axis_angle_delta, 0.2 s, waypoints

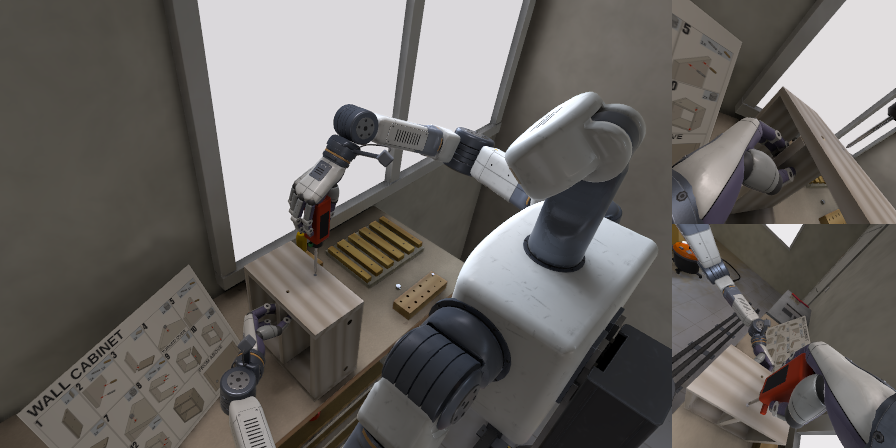R 479 51 415, -1 7 -100, -1 100 7, 36, tips 14 19 124, 21 69 126, 4 71 126, -13 61 122, -28 63 109. L 488 139 192, -1 -99 -17, -100 1 0, 10, tips 15 -32 124, 23 -57 125, 6 -58 125, -10 -43 56, -22 -42 51. Base. Camera -71 545 1031, 54 -55 -64, -69 -73 4

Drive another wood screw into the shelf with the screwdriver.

right position: 0.1 0.0 1.5; rotation: -0.73 0.48 -0.49 0.1; gripper: 2.1; thumb: 0.4 3.5 -1.1; index: -0.1 -2.3 -0.7; middle: 0.0 -1.4 -0.5; ring: 0.0 0.0 0.0; little: 0.0 0.0 0.0
left position: 0.1 0.1 -0.7; rotation: 0.85 0.50 0.15 0.4; gripper: 0.0; thumb: -0.5 -2.3 -0.9; index: -0.1 1.3 -0.6; middle: 0.0 1.0 -0.5; ring: 0.0 0.0 0.0; little: 0.1 0.1 0.1
base: 0.0 0.0 0.0
